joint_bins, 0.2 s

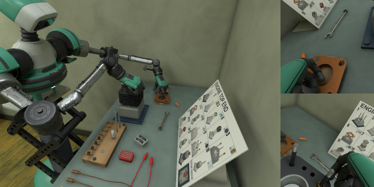R joints 73 16 -68 102 39 -82 69, 502 103 168, -2 24 -97, 98 17 3, 9, tips 18 29 106, 18 65 108, 7 43 74, -10 40 66, -22 39 59. L joints 63 51 -57 52 107 -66 -56, 582 371 14, -13 -12 -98, -71 71 0, 29, tips 16 -16 107, 16 -78 107, 6 -43 74, -10 -40 66, -21 -39 59. Torso joints 246. Base. Camera 730 -597 582, -24 84 -49, 96 27 -1

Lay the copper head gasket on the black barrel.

128 128 128 128 128 128 128 24 128 128 128 128 128 128 128 128 128 128 128 128 128 128 128 127 128 128 128 128 129 127 78 128 128 128 128 128 128 128 128 128 128 128 128 128 128 128 128 128 128 128
